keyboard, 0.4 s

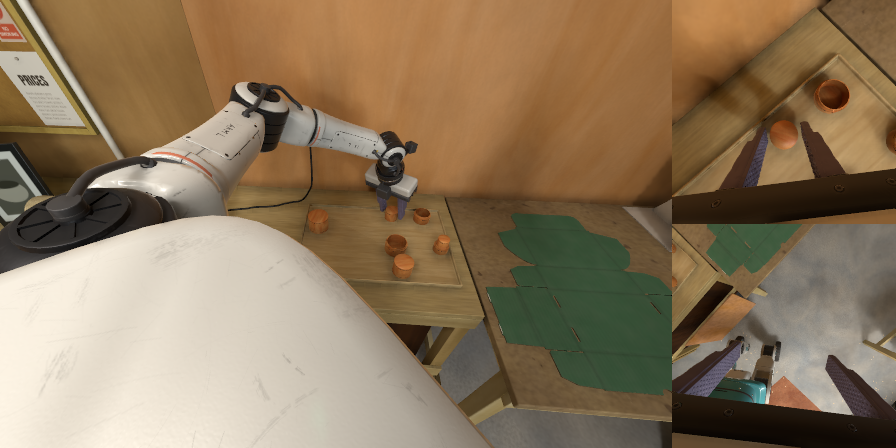R 380 81 -79, 0 100 0, 55 0 -84, 128. L 171 538 616, 21 94 27, 80 0 -60, 50. Base. Head 57 44. Camera 1357, 0 69 72, 100 0 0

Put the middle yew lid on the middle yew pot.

L> f1 x22
